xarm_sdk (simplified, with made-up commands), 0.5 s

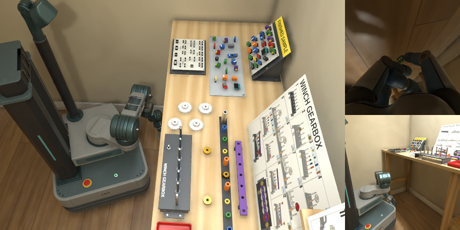R 450 -10 68, 28 -60 -75, 32 -67 67, 0, tips 0 14 139, 17 0 160, 0 -20 98, -17 0 160. Base. Camera 178 -912 1725, 17 57 -81, 96 -29 -1
arm.set_servo_cartesian([450.4, -9.9, 68.0, 138.2, 0.1, 25.2])
arm.set_gripper_position(0)
arm.move_thumb(0.0, 13.7, 139.4)
arm.move_index(16.7, 0.0, 159.6)
arm.move_middle(0.0, -20.4, 98.0)
arm.move_ring(-16.6, 0.0, 159.6)
base.move(0.0, 0.0, 0.0)

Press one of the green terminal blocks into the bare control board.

arm.set_servo_cartesian([446.5, -3.7, 75.1, 139.0, 0.7, 25.6])
arm.move_thumb(0.0, 17.8, 136.7)
arm.move_index(13.8, 0.0, 158.6)
arm.move_middle(0.0, -23.0, 97.4)
arm.move_ring(-13.7, 0.0, 158.6)
base.move(-0.1, 0.0, 0.0)
